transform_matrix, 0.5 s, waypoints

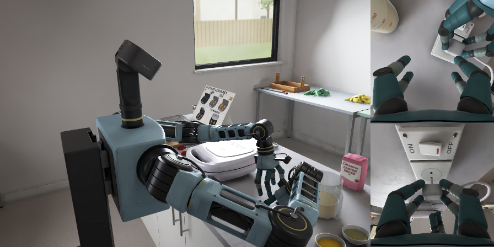R 494 -138 89, -1 54 -84, -100 -1 1, 26, tips 18 -21 131, 19 21 131, -19 25 132, -19 -25 132. L 532 -68 131, 8 -20 -98, -93 -38 1, 82, tips 19 49 131, 19 -49 131, -19 -49 131, -19 49 131. Base. Camera -139 -827 700, 38 87 -30, 91 -42 -5
right matrix: 0.003 -1.000 -0.011 0.494 -0.841 -0.008 0.542 -0.138 -0.542 0.008 -0.841 0.089; gripper: 0.026; thumb: 0.018 -0.021 0.131; index: 0.019 0.021 0.131; middle: -0.019 0.025 0.132; ring: -0.019 -0.025 0.132
left matrix: 0.371 -0.926 0.076 0.532 -0.904 -0.379 -0.198 -0.068 0.212 0.005 -0.977 0.131; gripper: 0.082; thumb: 0.019 0.049 0.131; index: 0.019 -0.049 0.131; middle: -0.019 -0.049 0.131; ring: -0.019 0.049 0.131
base: 0.000 0.000 0.000

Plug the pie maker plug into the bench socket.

right matrix: 0.018 -0.998 -0.052 0.496 -0.846 -0.043 0.532 -0.137 -0.533 0.034 -0.845 0.071; gripper: 0.025; thumb: 0.019 -0.020 0.131; middle: -0.019 -0.015 0.112; ring: -0.019 0.014 0.113
left matrix: 0.371 -0.926 0.076 0.532 -0.904 -0.379 -0.197 -0.068 0.211 0.005 -0.977 0.131; gripper: 0.083
base: 0.000 0.000 0.001
